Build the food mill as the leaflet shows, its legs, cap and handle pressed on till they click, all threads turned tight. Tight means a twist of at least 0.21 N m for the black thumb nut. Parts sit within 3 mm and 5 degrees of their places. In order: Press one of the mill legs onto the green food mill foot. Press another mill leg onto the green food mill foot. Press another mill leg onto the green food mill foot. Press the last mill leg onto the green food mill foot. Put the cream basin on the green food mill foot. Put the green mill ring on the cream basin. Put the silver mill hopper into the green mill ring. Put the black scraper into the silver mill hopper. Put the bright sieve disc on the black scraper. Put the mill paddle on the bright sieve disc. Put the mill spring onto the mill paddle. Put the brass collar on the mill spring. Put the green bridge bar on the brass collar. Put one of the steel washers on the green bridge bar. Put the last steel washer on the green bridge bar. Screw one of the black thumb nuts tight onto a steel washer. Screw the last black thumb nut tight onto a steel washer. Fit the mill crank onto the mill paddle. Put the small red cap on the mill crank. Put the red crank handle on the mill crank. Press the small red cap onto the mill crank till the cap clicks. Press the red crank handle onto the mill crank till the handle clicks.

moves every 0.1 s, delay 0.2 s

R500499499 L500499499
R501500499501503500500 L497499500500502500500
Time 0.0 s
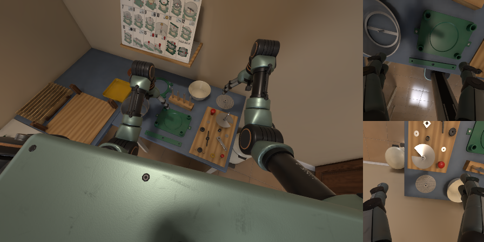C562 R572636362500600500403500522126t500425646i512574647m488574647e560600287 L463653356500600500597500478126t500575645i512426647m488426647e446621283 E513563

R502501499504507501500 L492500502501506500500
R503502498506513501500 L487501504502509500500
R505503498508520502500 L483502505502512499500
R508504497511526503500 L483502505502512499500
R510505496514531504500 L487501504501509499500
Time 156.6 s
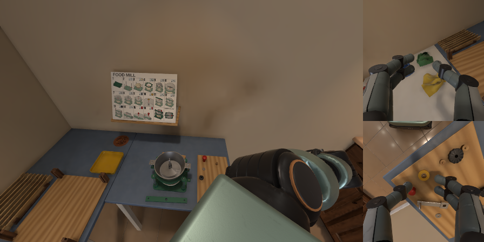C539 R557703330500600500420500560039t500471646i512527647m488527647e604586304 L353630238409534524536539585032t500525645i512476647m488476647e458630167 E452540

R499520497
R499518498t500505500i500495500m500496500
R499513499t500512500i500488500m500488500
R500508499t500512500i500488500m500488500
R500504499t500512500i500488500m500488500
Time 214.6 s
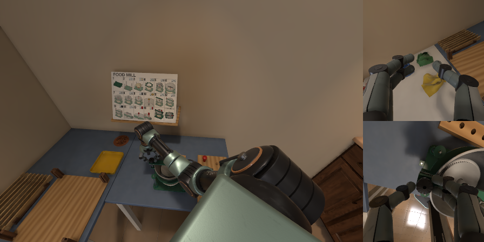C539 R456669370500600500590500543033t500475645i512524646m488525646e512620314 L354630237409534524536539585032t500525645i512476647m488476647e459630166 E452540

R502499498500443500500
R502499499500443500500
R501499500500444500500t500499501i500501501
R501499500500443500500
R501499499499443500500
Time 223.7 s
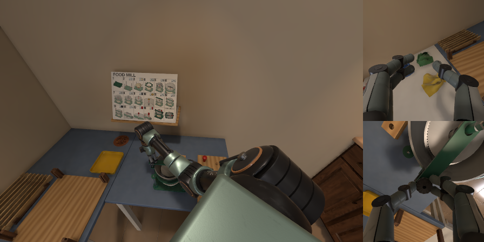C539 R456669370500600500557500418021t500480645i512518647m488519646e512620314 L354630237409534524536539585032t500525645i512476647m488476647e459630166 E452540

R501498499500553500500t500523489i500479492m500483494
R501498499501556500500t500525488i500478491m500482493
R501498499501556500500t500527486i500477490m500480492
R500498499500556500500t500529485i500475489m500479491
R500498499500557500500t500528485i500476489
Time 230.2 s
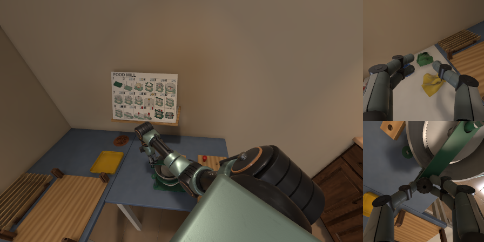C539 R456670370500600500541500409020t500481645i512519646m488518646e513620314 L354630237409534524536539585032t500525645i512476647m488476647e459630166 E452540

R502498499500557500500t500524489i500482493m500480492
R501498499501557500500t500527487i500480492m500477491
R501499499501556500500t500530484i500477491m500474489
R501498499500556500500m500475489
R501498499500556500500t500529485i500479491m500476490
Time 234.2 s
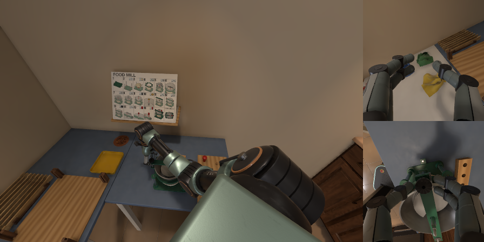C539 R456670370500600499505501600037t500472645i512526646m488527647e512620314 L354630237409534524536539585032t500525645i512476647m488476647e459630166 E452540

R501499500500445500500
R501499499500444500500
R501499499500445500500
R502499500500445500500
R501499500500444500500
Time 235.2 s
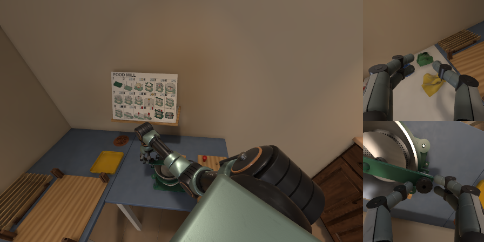C539 R456670370500600501411501455037t500472645i512526646m488527647e513620314 L354630237409534524536539585032t500525645i512476647m488476647e459630166 E452540

R500499499500444500500
R501499499500444500500t500503500i500497500m500497500
R501499499500445500500t500510500i500490500m500495500
R501499499500447500500i500494500m500495500
R501498499500465500500t500505500i500495500m500495500
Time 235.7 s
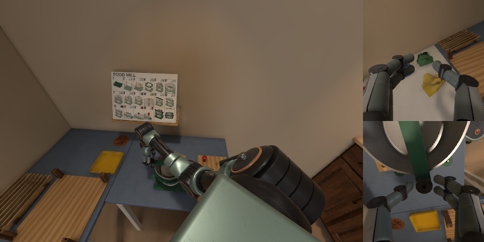C539 R456670370500600501494501400032t500475645i512524646m488525647e513620314 L354630237409534524536539585032t500525645i512476647m488476647e459630166 E452540

R500499499500486500500t500499500i500496500m500495500
R500499499m500495500
Rt500512496i500493498m500493498
R501499500500503500500t500525489i500485494m500485494
R501499500500522500500t500534482i500476489m500477489
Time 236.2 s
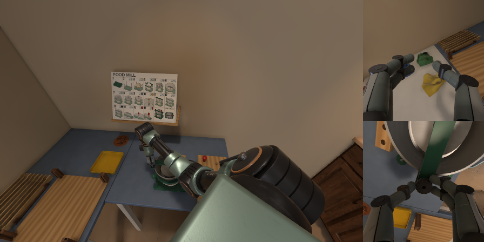C539 R456670370500600500525500403023t500479645i512518647m488519647e513620314 L354630237409534524536539585032t500525645i512476647m488476647e459630166 E452540

R501499499500543500500t500530485i500477490m500478490
R501498499500553500500t500525489i500480492m500481492
R501498499500555500500t500519492i500484494m500485494
R500498499501556500500t500520492
R500498499501556500500t500518493i500485495m500486495
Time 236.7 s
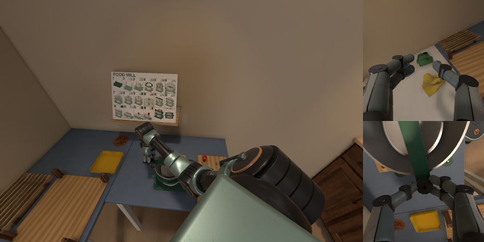C539 R456670370500600500454500411020t500482645i512518646m488518646e513620314 L354630237409534524536539585032t500525645i512476647m488476647e459630166 E452540

R500499499500556500500t500520492i500485494
R500499499500556500500t500522490i500483493m500484494
R500499500500556500500t500524489i500482492m500483493
R500499500500556500500t500525489m500482493
R500498500501556500500
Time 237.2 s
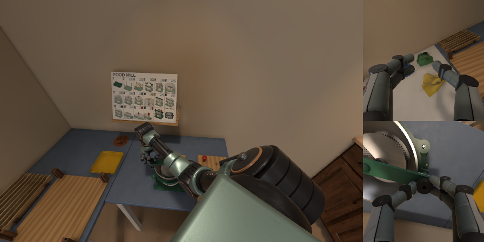C539 R456670370501600500400501496020t500481645i512517646m488518646e512620314 L354630238409534524536539585032t500525645i512476647m488476647e459630167 E452540

R500499500501557500500
R500499500500555500500
R501498500500555500500t500527487i500480492m500481492
R501499500501547500500t500531483i500476490m500477490
R501499500501538500500t500532482i500476489
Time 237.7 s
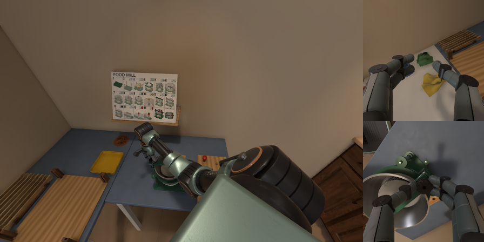C539 R456670369501600499447501585019t500481645i512517646m488518646e512620314 L354630238409534524536539585032t500525645i512476647m488476647e459630167 E452540

R501498500500533500500m500476489
R501498501500531500500
R501498501500532500500t500527486i500479491m500480491
R501498500501533500500t500526487i500480492m500481492
R501498500501532500500t500529485i500478490m500478491
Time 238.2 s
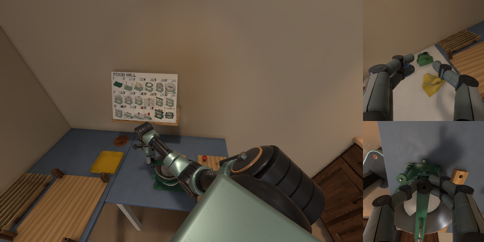C539 R456670369501600499509501600019t500482645i512517646m488518646e512620314 L354630237409534524536539585032t500525645i512476647m488476647e459630166 E452540

R501498500500532500500t500532483i500476489m500476490
R501498500500532500500
R502498500500532500500m500476489
R502498500500532500500
R502498500500531500500
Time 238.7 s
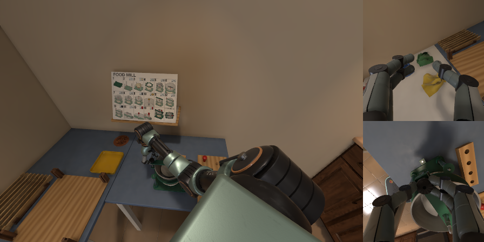C539 R456670369500600499564501577019t500482645i512517646m488518646e512620314 L354630237409534524536539585032t500525645i512476647m488476647e459630166 E452540

R502498500500520500500
hold
R502498499501502500500
hold
hold
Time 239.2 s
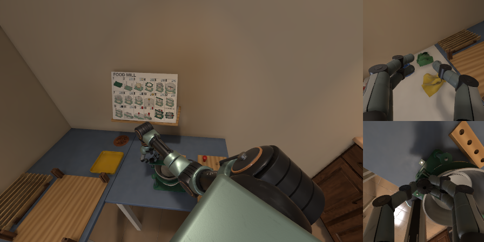C539 R456670370500600500584500555019t500482645i512517646m488518646e513620314 L354630237409534524536539585032t500525645i512476647m488476647e459630166 E452540

R501498499500511500500
R501498500500521500500
R502498499500516500500
R502498499
hold
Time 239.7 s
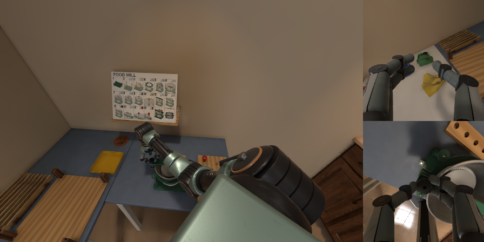C539 R456670370500600500593500537019t500482645i512517646m488518646e512620314 L354630237409534524536539585032t500525645i512476647m488476647e459630166 E452540

hold
R501498499500512500500
R501498499500521500500
R501498499500515501500
R502498499500506501500
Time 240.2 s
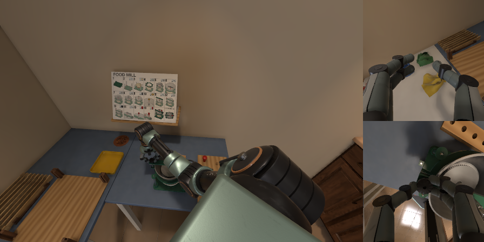C539 R456670370500600500597500523019t500482645i512517646m488518646e512620314 L354630237409534524536539585032t500525645i512476647m488476647e459630166 E452540

R502498499500502500500
hold
R501498499500503500500
R501498499500512500500
R501498499500520500500
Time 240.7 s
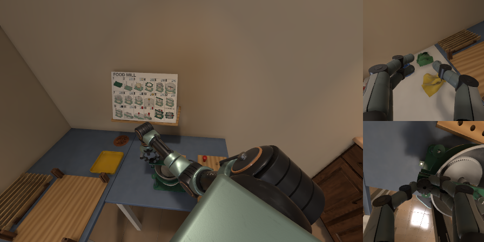C539 R456670370500600500599500517019t500482645i512517646m488518646e513620314 L354630237409534524536539585032t500525645i512476647m488476647e459630166 E452540

R501498499500515500500
hold
R501498499500502500500
hold
R501498499500503500500
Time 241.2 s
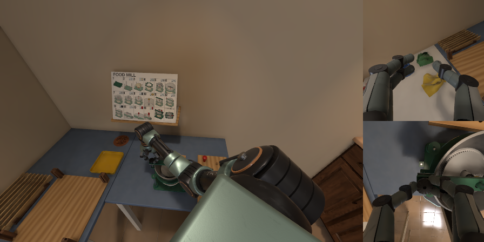C539 R456670370500600500600500499019t500482645i512517646m488518646e512620314 L354630237409534524536539585032t500525645i512476647m488476647e459630166 E452540

R501498499500512500500
R501498499500521501500
R501498499500516501500
R501498499500507500500
hold
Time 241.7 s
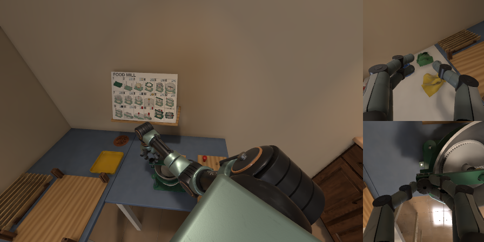C539 R456670370499600500598501480019t500482645i512517646m488519646e513620314 L354630237409534524536539585032t500525645i512476647m488476647e459630166 E452540

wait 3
R502498498
hold
hold
R502497498500512500500
R502497498500522500500
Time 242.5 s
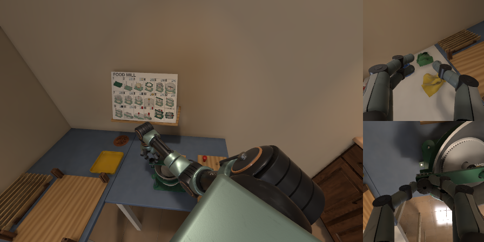C539 R456670370500600500598500479019t500482645i512517646m488519646e513620314 L354630237409534524536539585032t500525645i512476647m488476647e459630166 E452540

R501498498500517500500
hold
hold
R501497498500512500500
R501497498500520500500
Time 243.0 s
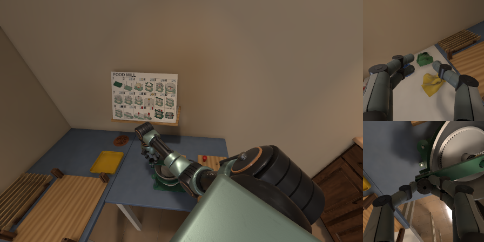C539 R456670370500600500592500460019t500482645i512517646m488519646e513620314 L354630237409534524536539585032t500525645i512476647m488476647e459630166 E452540

R501498498500515500500i500479491m500473488
R500498497
Ri500482492m500471488
hold
Rt500524488i500486494m500478491
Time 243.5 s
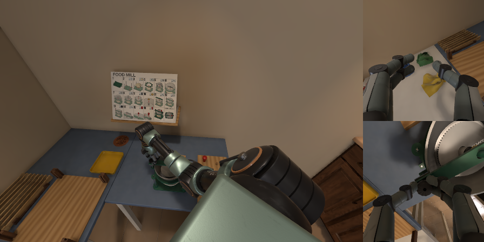C539 R456670370500600500582500443018t500482645i512513646m488521647e513620314 L354630237409534524536539585032t500525645i512476647m488476647e459630166 E452540

R500497496t500509497i500495498m500492498
Rt500499500i500501500m500501500
R499497497t500498500i500502500m500502500
R499497497t500497500i500503500m500503500
Rt500497500i500504500m500504500
Rt500492500i500512500m500507500
R500498498t500492500i500514500m500504500
R501490499t500494500i500513500
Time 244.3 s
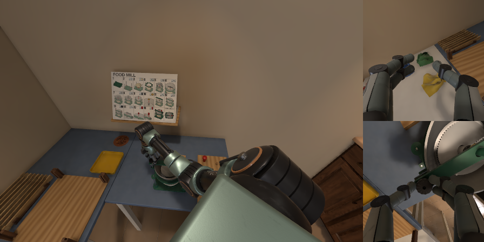C539 R456670370500600500582500443029t500477645i512520646m488526647e512620314 L354630237409534524536539585032t500525645i512476647m488476647e459630166 E452540

R503479498500499501500i500504500
R508476493501493501500t500499500m500501500
R515479486502486501500t500499500
R525486480501478502500
R534493477500472503500
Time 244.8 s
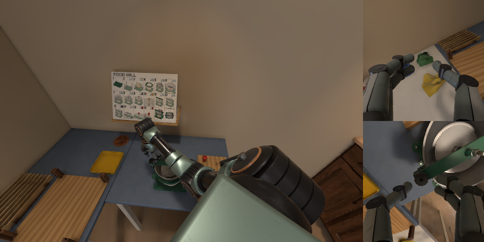C539 R459661367498600502588502452042t500470645i512529646m488528647e517622313 L354630237409534524536539585032t500525645i512476647m488476647e459630166 E452540

R540500475499468503500
R544505475498465502500
R546509476497463501500
R546512477497463500500
R545515478497463500500
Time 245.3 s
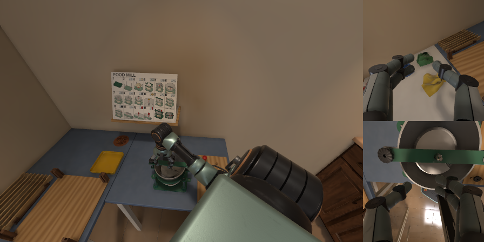C539 R480661354494600497599506512042t500470645i512529646m488529647e544626309 L354630238409534524536539585032t500525645i512476647m488476647e459630166 E452540

R544517479497463500500
R545520479498462499500
R545522480499463499500
R543524482499463499500
R542526483500463499500
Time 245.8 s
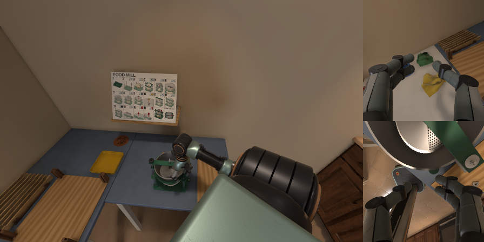C539 R505672342500600492567506574042t500470645i512529646m488529647e574616308 L353630238409534524536539585032t500525645i512476647m488476647e458630167 E452540

R541529484501463499500
R539531486502464500500
R537534488502463502500
R534535490502465503500
R529534493503469503500
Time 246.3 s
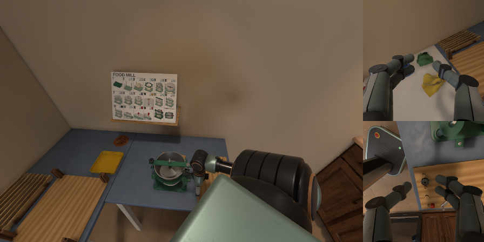C539 R526688335505600495505504600042t500470645i512529646m488529647e590607301 L353630238409534524536539585032t500525645i512476647m488476647e458630167 E452540

R522528495502475503500
R516521497501482503500
R510514498501488502500
R504506499501494501500
R502502499
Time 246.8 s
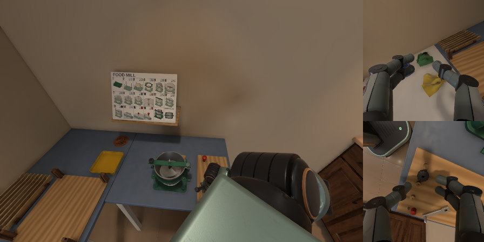C539 R537703333500600500463501593042t500470645i512529646m488529647e594604295 L353630238409534524536539585032t500525645i512476647m488476647e458630167 E452540

hold
R500499499500500500500
hold
R499506498
R498516497
R498520497
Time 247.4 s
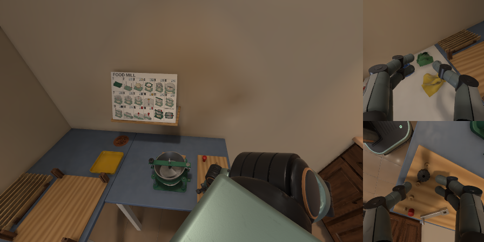C539 R538704333500600500461500592042t500470645i512529646m488529647e594606294 L353630238409534524536539585032t500525645i512476647m488476647e458630167 E452540

R499519497t500502500i500498500m500497500
R500514499t500511500i500490500m500489500
R500509499t500512500i500489500m500487500
R500504500t500512500i500489500m500487500
Rt500505500m500494499
